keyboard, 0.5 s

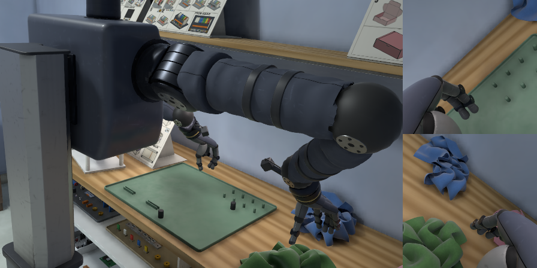R 302 501 805, 0 100 0, 78 0 62, 96, tips 15 -12 123, 21 106 124, 4 106 125, -13 107 122, -28 104 102. L 58 531 1248, 1 100 -1, -81 0 -59, 30, tips 15 -24 124, 24 -69 126, 6 -69 126, -10 -40 66, -22 -39 60. Base. Camera 653, 2 31 95, 100 -8 0

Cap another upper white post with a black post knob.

L> d83 f31 s72 e10 j1 x1
